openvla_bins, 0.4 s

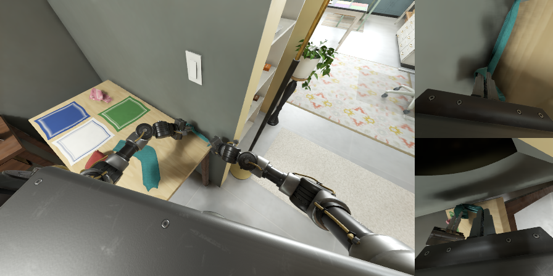R 20 29 798, -41 -20 89, 49 78 40, 4. L -104 -57 846, 58 -9 81, -32 89 33, 4. Base. Head 15 55. Camera 1488, 0 -57 -82

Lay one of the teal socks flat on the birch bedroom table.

137 129 128 129 129 132 0 138 127 129 127 130 131 0 128 128 135 128 128
